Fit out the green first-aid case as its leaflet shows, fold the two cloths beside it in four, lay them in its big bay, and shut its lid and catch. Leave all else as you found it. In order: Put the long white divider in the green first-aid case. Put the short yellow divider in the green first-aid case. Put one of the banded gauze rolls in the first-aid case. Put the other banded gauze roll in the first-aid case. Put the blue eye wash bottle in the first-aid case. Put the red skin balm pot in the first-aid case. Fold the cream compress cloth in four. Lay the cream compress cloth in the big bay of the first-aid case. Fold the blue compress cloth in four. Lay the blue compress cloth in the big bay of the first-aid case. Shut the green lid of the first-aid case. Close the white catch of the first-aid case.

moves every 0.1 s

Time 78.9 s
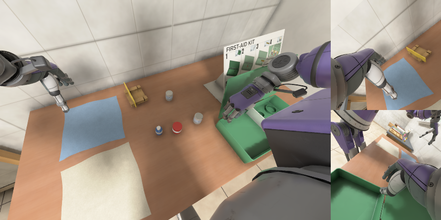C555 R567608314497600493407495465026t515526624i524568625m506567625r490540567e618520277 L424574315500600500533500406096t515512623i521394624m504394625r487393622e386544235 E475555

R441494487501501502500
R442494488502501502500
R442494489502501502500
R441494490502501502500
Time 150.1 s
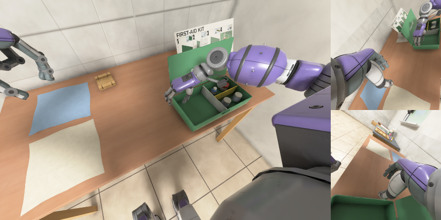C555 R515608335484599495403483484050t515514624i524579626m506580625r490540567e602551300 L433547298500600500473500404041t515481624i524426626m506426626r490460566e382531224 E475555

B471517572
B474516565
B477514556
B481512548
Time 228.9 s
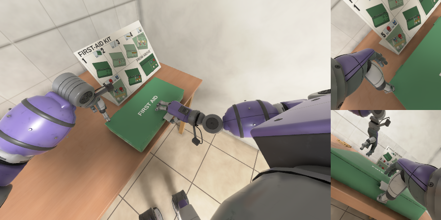C555 R500623327449579534435438544071t515504624i524590625m507590625r490540566e604562291 L437614326513598485558481421070t515496624i524411625m506411625r490460566e408575249 E475555

R502504499 L540495538496492497500e539492547
R505501497 L540495538497492497500e541488544
R510494493 L538495538497493497500e544485540
R514486491 L536496535496493497500e545483536
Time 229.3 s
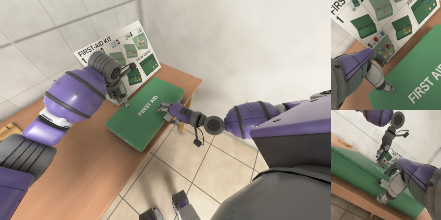C555 R502624326449579534435438544071t515504624i524590625m507590625r490540566e606560290 L452612340518596481564474428070t515496624i524411625m506411625r490460566e426571267 E475555

R510479493 L530497529497494498500e539482528
R503476498 L522499521498496499500e527483520
R493478504 L510499512
R487484507
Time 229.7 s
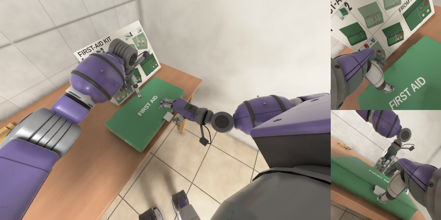C555 R505615324449579534435438544071t515504624i524590625m507590625r490540566e609553290 L464611351522595478569469434070t515496624i524411625m506411625r490460566e439564277 E475555

R490491506 L499499500
hold
hold
R500500500
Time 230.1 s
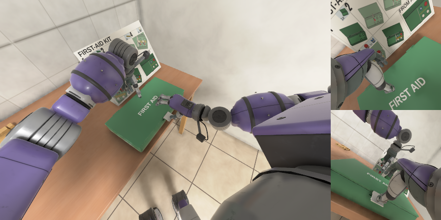C555 R502611326449579534435438544071t515504624i524590625m507590625r490540566e608554291 L464611351522595478569469434070t515496624i524411625m506411625r490460566e439564276 E475555

hold
hold
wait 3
R496505502 L499509501e499499500
R493511504 L500517501e498499499
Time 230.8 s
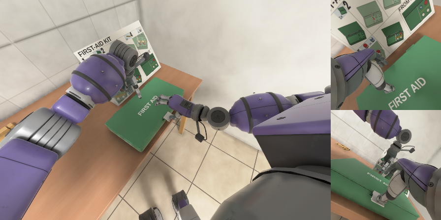C555 R501613326449579534435438544071t515504624i524590625m507590625r490540566e608555291 L464613351522595478569469434070t515496624i524411625m506411625r490460566e438564277 E475555

R495516504 L500520500e498499499
R498518502 L502519499e498499499
R498516501 L503517498e498499500
R497513502e494508504 L504514497e498499500
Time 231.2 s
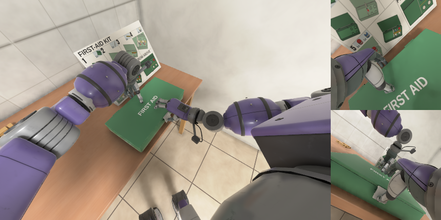C555 R500619327449579534435438544071t515504624i524590625m507590625r490540566e605560291 L465620351522595478569469434070t515496624i524411625m506411625r490460566e438563276 E475555

R495507504t499499500 L506508496e499500499
R494502504 L507502496e500501499
R494500504 L507501495
R494501504t500502501 L508501495
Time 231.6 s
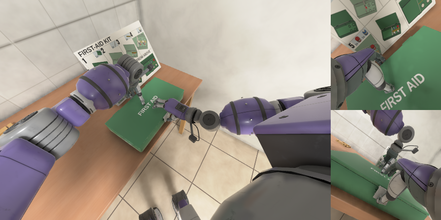C555 R497621329449579534434439544076t515499624i524590625m507590625r490540566e603562293 L467622349522595479569470434074t515496624i524405625m506408625r490460566e437564276 E475555

R494501504t500504501 L508501496i500505501m500502500
R493501505t500506501 L508502496i500508501m500504500
R494501505t501510501 L509502496i500511501m500506500
R494501505t501512501 L509502496i500513501m500508500
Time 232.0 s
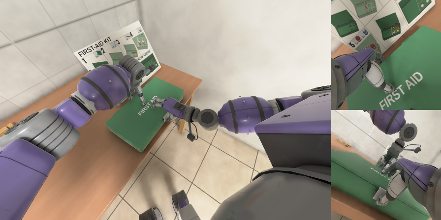C555 R496621330450580533434440544080t514495624i524590625m507590625r490540566e602562294 L468622349521596480570471435078t515496624i524402624m506404625r490460566e437564276 E475555

Rt501514501 L508502496i500516502m500510500
Rt501515501 L508502496499501498500i500518502m500512500
Rt501517501 Li499520502m500513500
Rt501518501 Li499521501m500514500
Rt501519501 Li499523501m500515500
Rt501520501 Li499524501m500516500
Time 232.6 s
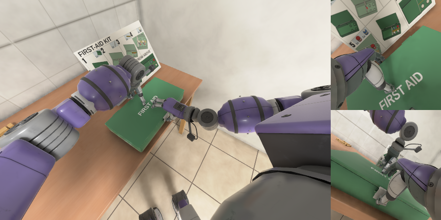C555 R496621330450580533433440545078t515497624i524590625m507590625r490540566e602562294 L468622349521596480570471435077t515496624i524403624m506405625r490460566e437564276 E475555

R496499502t501516502i500504500m500505500 L508501497t500505500i499520502m500512500
R502496498503500503500t501514502i500507500m500507500 L504498499497502497500t500507500i499518503m500508501
R509490494504500504500i500506500 L501491502497502496500
R513478492503500504500 L501475502498502497500i500514502m500504500
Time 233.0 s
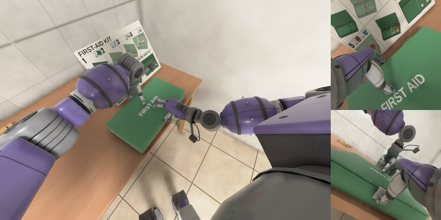C555 R499620328449579534434439543082t515499625i524596625m507596626r490540566e604561292 L467621349523595478569468435077t515502624i523410627m506411626r490460566e437563276 E475555

R513465491t501512502 L503459500i500510501m501500500
R514457490t500506501 L504451498i500506500m500493499
R515455489t500496500 L502451498i500491499m500491499e492477506
R514459491t499489499 L502456498i501486498
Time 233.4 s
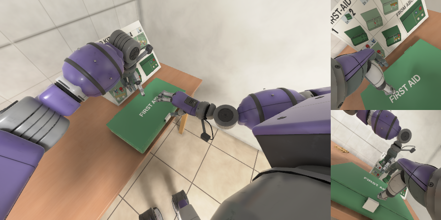C555 R505603324448577536435437543073t516509626i524597625m507597625r490540566e611547289 L468602349524595477568467434076t515503624i523417627m506407625r490460566e434555279 E475555

R510469493t499488498 L501466499i501487498m500496500
R506482496 L501480500i500492499
R502493498
hold
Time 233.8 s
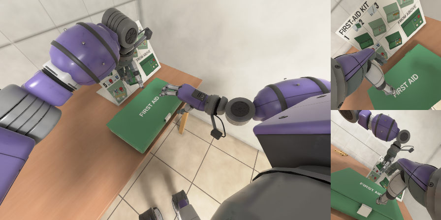C555 R507594322447577535436437543084t515498624i524597625m507597625r490540566e614538287 L469592348524594477568467434085t515503624i524403626m506403625r490460566e434551280 E475555

hold
hold
hold
R500500500
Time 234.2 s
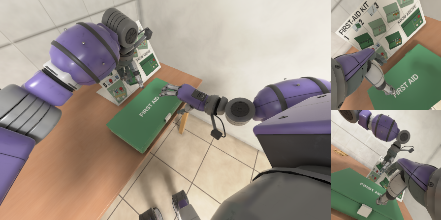C555 R507594322447577535436436543085t515497624i524597625m507597625r490540566e614538287 L469592348524594477568467434085t515503624i523403626m506403625r490460566e434551280 E475555

hold
hold
hold
hold
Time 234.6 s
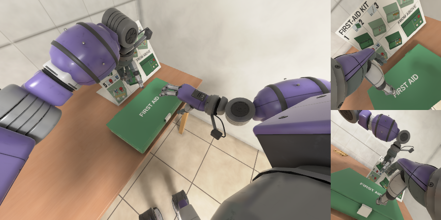C555 R507594322447577535436436543085t515497624i524597625m507597625r490540566e614538286 L469592348524594477568467434085t515503624i523403626m506403625r490460566e434551280 E475555

done
